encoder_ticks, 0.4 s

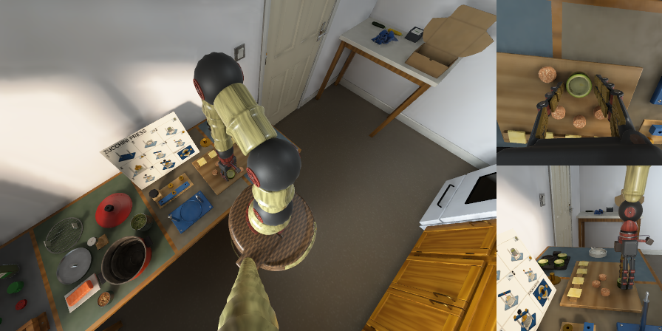R joints 15 12 51 112 3 5 -18, 365 -87 44, 0 0 -100, 0 100 0, 67. Torso joints 375. Base. Camera 18 144 986, 29 -33 -90, -75 -66 0
2219,2183,2626,3325,2081,2103,1843,67,375,0,0,2048

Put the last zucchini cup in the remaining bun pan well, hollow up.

2220,2184,2629,3323,2089,2101,1834,50,375,0,0,2048
